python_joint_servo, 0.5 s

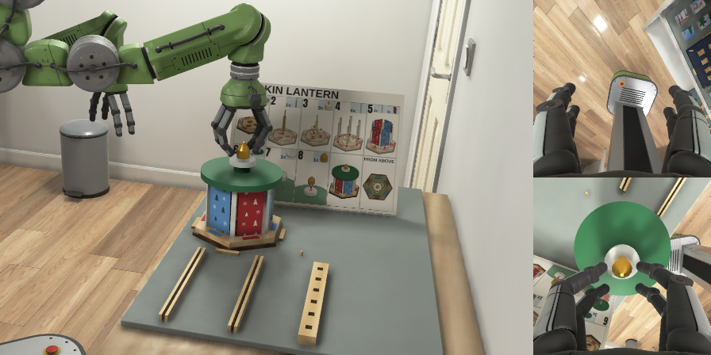R joints 17 -18 96 33 122 144 -65, 482 -317 206, 0 0 -100, -99 15 0, 40, tips 18 -28 147, 18 28 147, -18 28 146, -18 -28 146. L joints -6 -52 75 88 122 146 -131, 345 171 123, 0 0 -100, 20 -98 0, 126, tips 18 74 147, 18 -74 147, -18 -74 147, -18 74 147. Torso joints 734. Base. Camera -129 -1457 657, 48 80 -37, 87 -49 7
right.servo_j([0.289, -0.316, 1.680, 0.580, 2.138, 2.521, -1.140])
right.gripper.move(0.040)
right.move_thumb(0.018, -0.028, 0.147)
right.move_index(0.018, 0.028, 0.147)
right.move_middle(-0.018, 0.028, 0.146)
right.move_ring(-0.018, -0.028, 0.146)
left.servo_j([-0.099, -0.900, 1.311, 1.540, 2.121, 2.546, -2.292])
left.gripper.move(0.126)
left.move_thumb(0.018, 0.074, 0.147)
left.move_index(0.018, -0.074, 0.147)
left.move_middle(-0.018, -0.074, 0.147)
left.move_ring(-0.018, 0.074, 0.147)
torso.move(0.734)
base.move(0.000, 0.000, 0.000)

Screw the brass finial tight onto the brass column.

right.servo_j([0.318, -0.386, 1.687, 0.668, 2.100, 2.575, -2.271])
